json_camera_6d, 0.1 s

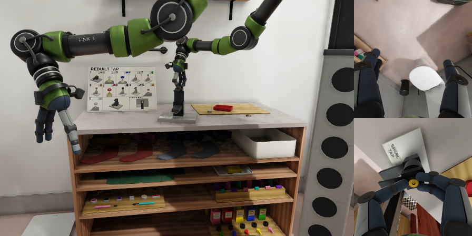R 11 -160 1347, -1 97 25, 39 -22 89, 14, tips 0 -17 129, 12 14 131, -12 14 131. L -295 61 628, -1 97 24, 81 15 -56, 126, tips 0 75 145, 12 -74 147, -12 -74 147. Base. Camera 344, 1 -97 -24
{"right": {"position": [0.011, -0.160, 1.347], "rotation": [-0.919, -0.110, 0.378, 0.394, -0.224, 0.892], "gripper": 0.014, "thumb": [0.000, -0.017, 0.129], "index": [0.012, 0.014, 0.131], "middle": [-0.012, 0.014, 0.131]}, "left": {"position": [-0.295, 0.061, 0.628], "rotation": [0.583, -0.194, 0.789, 0.813, 0.148, -0.564], "gripper": 0.126, "thumb": [0.000, 0.075, 0.145], "index": [0.012, -0.074, 0.147], "middle": [-0.012, -0.074, 0.147]}, "base": [0.000, 0.000, 0.000]}

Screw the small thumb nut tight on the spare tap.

{"right": {"position": [0.010, -0.159, 1.347], "rotation": [-0.965, -0.070, 0.252, 0.262, -0.231, 0.937], "gripper": 0.008, "thumb": [0.000, -0.013, 0.127], "index": [0.012, 0.011, 0.129], "middle": [-0.012, 0.011, 0.129]}, "left": {"position": [-0.295, 0.060, 0.628], "rotation": [0.583, -0.195, 0.789, 0.813, 0.148, -0.564], "gripper": 0.126, "thumb": [0.000, 0.075, 0.145], "index": [0.012, -0.074, 0.147], "middle": [-0.012, -0.074, 0.147]}, "base": [0.000, 0.000, 0.000]}
